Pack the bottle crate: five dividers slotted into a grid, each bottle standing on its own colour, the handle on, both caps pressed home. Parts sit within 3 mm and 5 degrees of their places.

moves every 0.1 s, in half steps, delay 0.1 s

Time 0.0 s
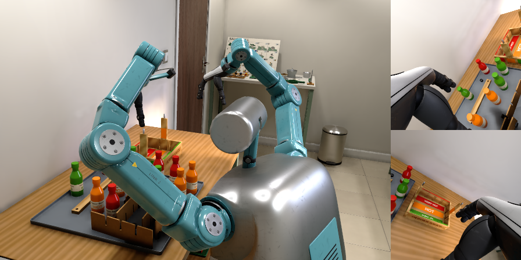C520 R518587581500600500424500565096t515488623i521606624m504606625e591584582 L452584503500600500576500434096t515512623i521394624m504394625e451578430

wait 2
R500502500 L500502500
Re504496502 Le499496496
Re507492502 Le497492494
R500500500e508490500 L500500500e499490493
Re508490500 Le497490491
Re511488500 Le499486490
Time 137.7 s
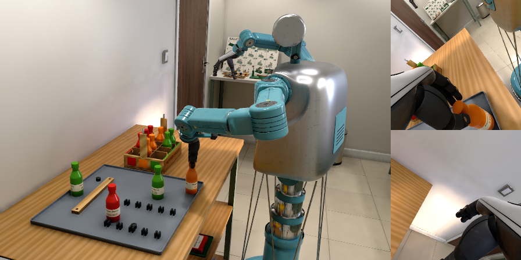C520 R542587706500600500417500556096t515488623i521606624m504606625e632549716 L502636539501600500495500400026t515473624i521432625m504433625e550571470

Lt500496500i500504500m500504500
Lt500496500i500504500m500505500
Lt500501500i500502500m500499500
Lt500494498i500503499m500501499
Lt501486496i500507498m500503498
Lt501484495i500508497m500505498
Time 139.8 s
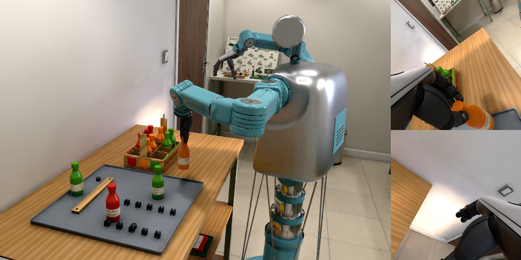C520 R542587706500600500417500556096t515488623i521606624m504606625e631550716 L494617556500600500506500400017t515468624i522437625m504436625e537571474

L454462589503482500500
L453464590501482501500
L454464589501482501500e417496566
L456464590501482501500e424488568
L454464589501482501500
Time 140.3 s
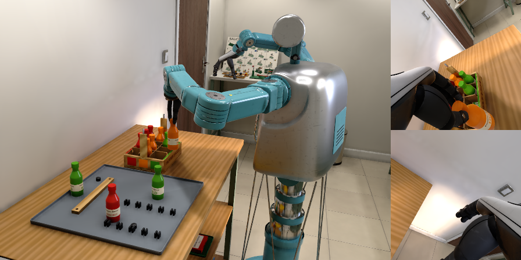C520 R542587706500600500417500556096t515488623i521606624m504606625e631549716 L481607579501600500522500402017t515468624i521437625m504436625e514571488

L453466590501482501500
L453470590501482501500
L454474592501482501500
L451484592500482503500
L454500589500482503500
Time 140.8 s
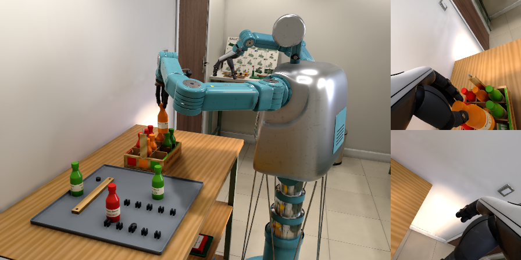C520 R542587706500600500417500556096t515488623i521606624m504606625e631549716 L469599604501600501537500407017t515468624i521437625m504436625e497568511

L465538565501486501500
L477572537501492501500e491520528
L490578512
L497564503
L500536500
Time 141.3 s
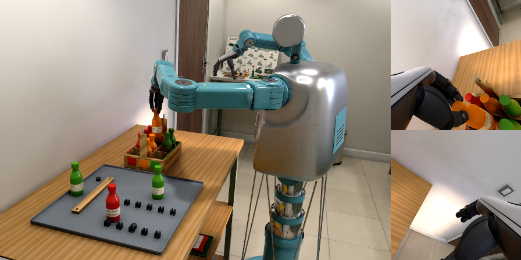C520 R542587706500600500417500556096t515488623i521606624m504606625e631549716 L463612616500600501545501411017t515468624i521437625m504436625e492571525

L501512499
hold
L500500497
L499504499
L500516500499500501500
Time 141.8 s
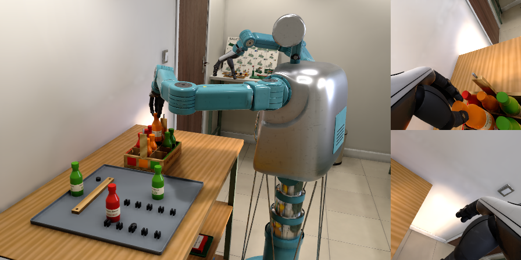C520 R542587706500600500417500556096t515488623i521606624m504606625e632549716 L463615616500600501545501411017t515468624i521437625m504436625e492573524

L501532499
L501548499499500501500
L500558500
L500562500
L500560500t502484495m500507497
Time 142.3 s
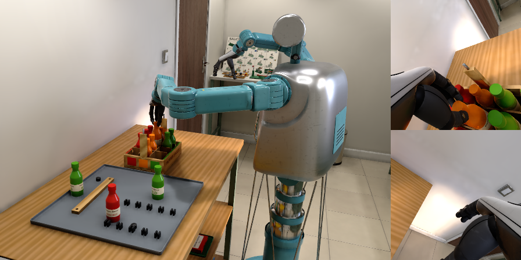C520 R542587706500600500417500556096t515488623i521606624m504606625e632549716 L463626616499600500545500411017t515468624i521437625m504436625e492576524

L500546500e501512499
L500532500t502488497i500508498m500505498
L500516500t500496499i500503500m500502500
L501508499t499500500i500499500m500499500
L501506499t500501500i500499500m500498500
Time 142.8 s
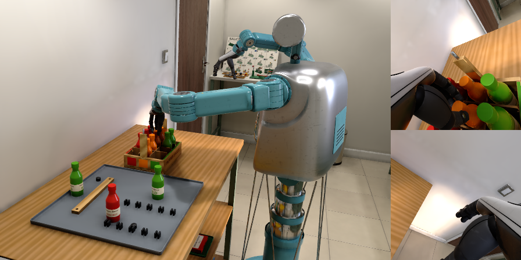C520 R542587706500600500417500556096t515488623i521606624m504606625e632549716 L463635616499600501545501411018t515469624i521437625m504436625e492580524

Lt500502500i500498500m501498500
Lt500502500i500498500m501497500
Lt500506500i500494500m500494500
Lm500495500
Lt500505500m500497500
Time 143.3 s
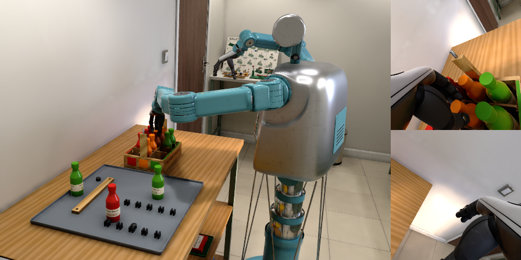C520 R542587706500600500417500556096t515488623i521606624m504606625e632549716 L463636616499600500545501411027t515474624i521432625m504430625e492580524

hold
L500488500
L500468500
L497442491500498500500t500502500i500498500m500499500
L497420479500496500500
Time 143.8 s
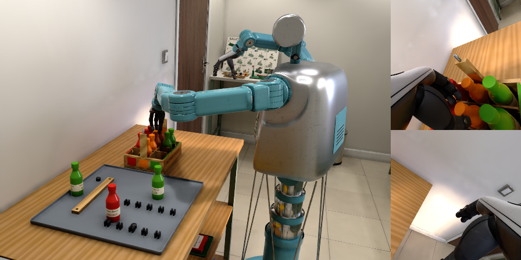C520 R542587706500600500417500556096t515488623i521606624m504606625e632549716 L463631616499600500545501411033t515477624i521430625m504429625e492579524

L492414456500492500500
L487426430500490500500
L483446409500486500500
L481468397499484499500
L480486393499482499500
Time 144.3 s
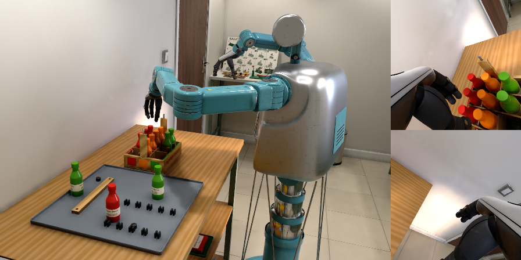C520 R542587706500600500417500556096t515488623i521606624m504606625e632549716 L460613599498600501553501416036t515479624i521428625m504428625e496573512

L480498390499482499500
L480506390500482500500
L480508390500482500500
L480510390499482499500
L480510390499482499500
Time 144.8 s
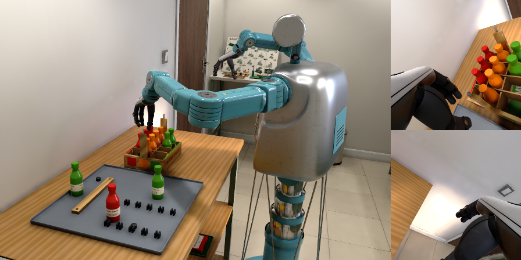C520 R542587706500600500417500556096t515488623i521606624m504606625e632549716 L454613570499600500567501426036t515479624i521428625m504428625e509572493

L480510390499482499500
L480510390500482500500
L478510392500482500500
Re500498500 L480510390499484499500e542502472
L480508390499484499500
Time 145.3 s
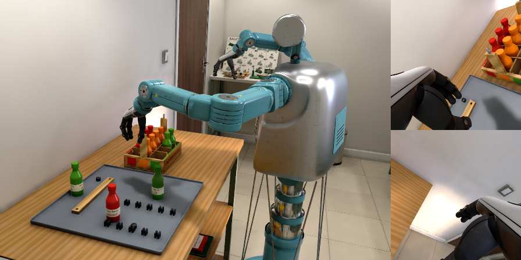C520 R542587706500600500417500556096t515488623i521606624m504606625e632549716 L449616541500600500578500438036t515479624i521428625m504428625e523571481

L480508390500482500500
L480512390500482500500
L480512390500482500500
L478514392499482501500
L478516392499482501500
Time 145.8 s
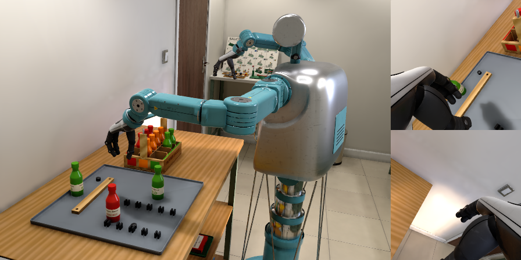C520 R542587706500600500417500556096t515488623i521606624m504606625e632549716 L443619512500600501587500451036t515479624i521428625m504428625e531571476

L484520403499484499500
L487524425499488499500
L490520454499492501500
L495512480
hold
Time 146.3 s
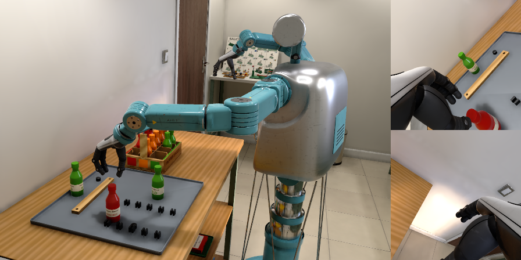C520 R542587706500600500417500556096t515488623i521606624m504606625e632549716 L440624492500600500592500461036t515479624i521428625m504428625e532571476

hold
hold
L501522501e501510499
L503544503t500497500i500503500m500503500
L503554503501500499500t500495500i500505500m500505500
L501550501
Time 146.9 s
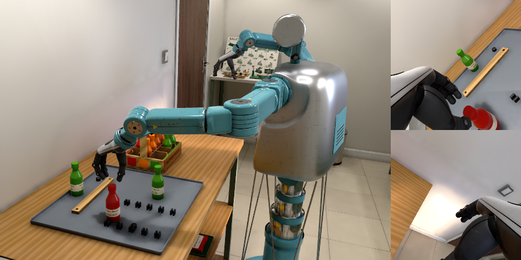C520 R542587706500600500417500556096t515488623i521606624m504606625e632549716 L440629492500600500592500461035t515478624i521428625m504428625e532572476

L500530500500500500500t500496500i500505500m500505500
Lt500496500i500505500m500505500
Lt500496500i500505500m500505500
L500500500t500496500i500505500m500505500
Lt500501500i500505500m499500500
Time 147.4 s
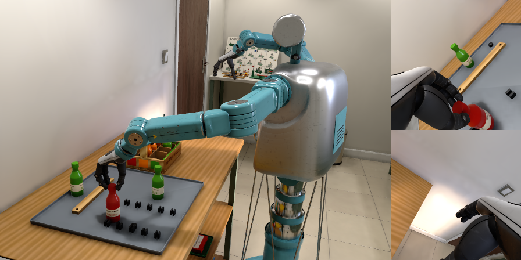C520 R542587706500600500417500556096t515488623i521606624m504606625e632549716 L440635492500600500592500461021t515472624i521436625m504436625e531573476

Lt500497499i500502499m500501499
Lt501489497i499505498m500503498
Lt501485496i499506497m500504498
Lt501489497i499506498m500503499
Lt501489497i500507498m500504499
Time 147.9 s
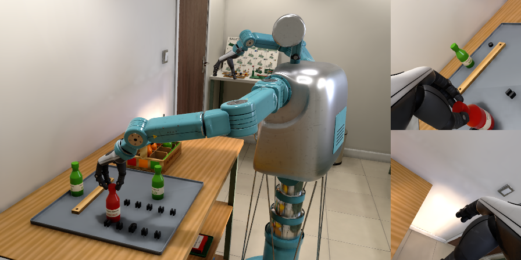C520 R542587706500600500417500556096t515488623i521606624m504606625e632549716 L440636492500600500592500461018t515470624i521438625m504437625e531573476

L500496500
L500474503
L500450508500498500500
L500432535500494500500
L502426564500492500500t501488497i499508498m501505498
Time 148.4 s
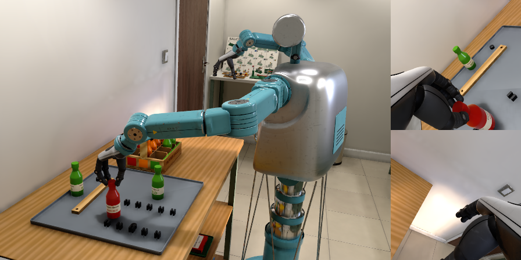C520 R542587706500600500417500556096t515488623i521606624m504606625e632549716 L440630493500600500592500461017t515470624i522438625m504437625e532572476

L501430586500488500500t501486496i499509497
L499440596500486500500t502484495i499510496m501506497
L501446600500486500500i499511496
L502450602500486500500
L502452605500484500500t502483495i499510497m500506498
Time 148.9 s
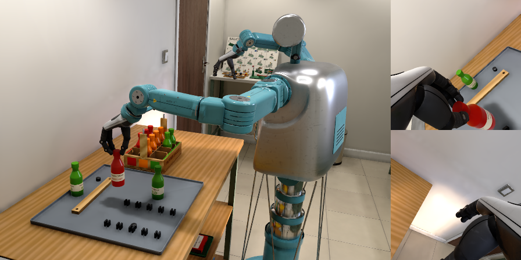C520 R542587706500600500417500556096t515488623i521606624m504606625e632549716 L440613515500600500596500471017t515470624i521439625m504437625e529570477

L502454605501484499500
L502454605501484499500
L502454605500486500500
L500454606500486500500
L500454606500486500500e431490570
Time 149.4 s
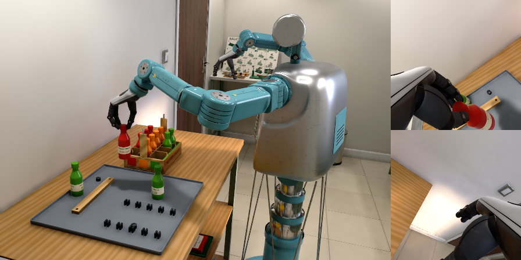C520 R542587706500600500417500556096t515488623i521606624m504606625e632549716 L441601542500600500599500485017t515469624i521438625m504437625e515570487

L501454603500484500500e435484580
L501452603500484500500e439478587
L502458605500486500500e446476591
L502464608500486500500e451474600
L502478610500484500500
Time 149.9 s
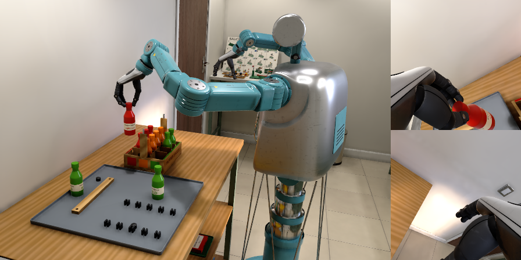C520 R542587706500600500417500556096t515488623i521606624m504606625e632549716 L441589570501600500600499499017t515469624i521438625m504437625e498566509

L502498608499484501500
L503536588499488501500
L502574561500492500500
L500600530
L500606508e499540493
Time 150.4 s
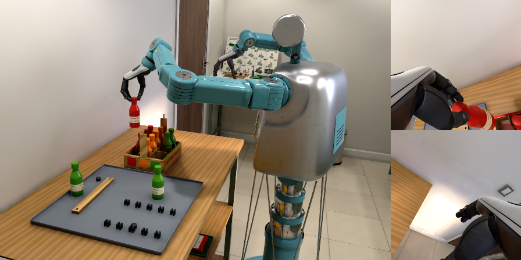C520 R542587706500600500417500556096t515488623i521606624m504606625e632549716 L442594595501600500599499511017t515469624i521438625m504437625e490566531

L501592501e502532487
L501570499
L500536500
L500512500
L500500500
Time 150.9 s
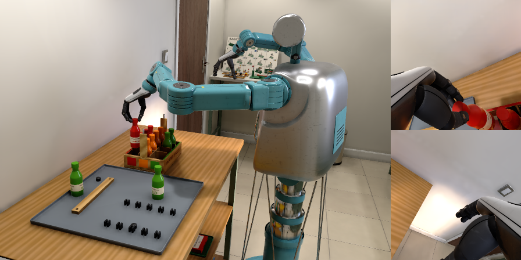C520 R542587706500600500417500556096t515488623i521606624m504606625e632549716 L442615596501600500599499512017t515469624i521438625m504437625e491574530

hold
L500500500500498500500
L501514501
L503530503499500501500
L503548503
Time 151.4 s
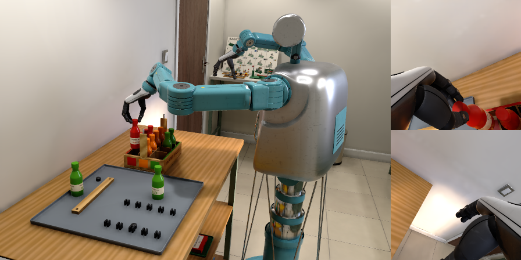C520 R542587706500600500417500556096t515488623i521606624m504606625e632549716 L442616596501600500599499512017t515469624i521438625m504437625e491575530

L503558500
L500562500
L499558499
L500546500
L501530499t501488496i500508497m500505498
